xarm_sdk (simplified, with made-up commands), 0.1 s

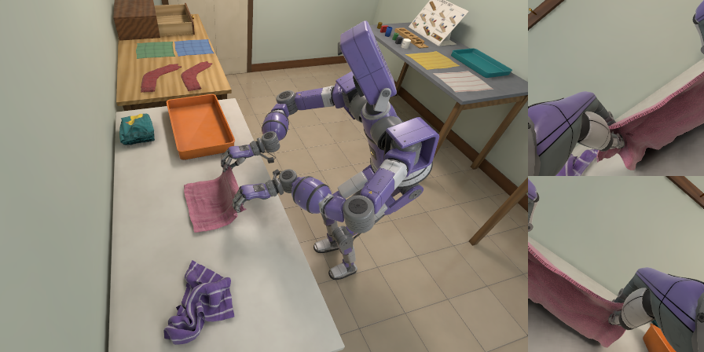R 672 -103 90, 58 1 -82, 82 0 58, 0, tips 14 43 124, 22 53 126, 2 51 125, -13 47 121. L 672 101 90, 57 0 -82, -82 0 -57, 0, tips 15 -43 125, 21 -55 126, 3 -50 126, -13 -47 121. Base. Camera 836 856 1034, -23 -66 -71, -96 28 5
right.set_servo_cartesian([672.2, -103.2, 90.5, 144.7, -0.2, 90.2])
right.set_gripper_position(0)
right.move_thumb(14.0, 43.1, 124.4)
right.move_index(21.8, 52.6, 126.3)
right.move_middle(2.3, 50.5, 124.9)
right.move_ring(-12.9, 46.5, 121.1)
left.set_servo_cartesian([672.5, 101.4, 90.0, -145.0, 0.2, -90.1])
left.set_gripper_position(0)
left.move_thumb(15.4, -42.7, 125.2)
left.move_index(20.8, -54.7, 126.5)
left.move_middle(3.4, -49.7, 126.1)
left.move_ring(-12.7, -46.8, 121.4)
base.move(0.0, 0.0, 0.0)

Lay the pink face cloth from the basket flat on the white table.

right.set_servo_cartesian([662.2, -103.2, 81.1, 144.8, -0.2, 90.3])
right.move_thumb(19.1, 77.0, 105.9)
right.move_index(18.8, 29.2, 115.2)
right.move_middle(4.6, 40.7, 119.8)
left.set_servo_cartesian([662.0, 100.8, 80.6, -144.8, -0.2, -90.1])
left.move_thumb(19.7, -79.1, 106.8)
left.move_index(19.4, -31.5, 116.2)
left.move_middle(4.9, -38.2, 119.7)
left.move_ring(-12.6, -47.3, 121.1)
base.move(0.1, 0.0, 0.0)
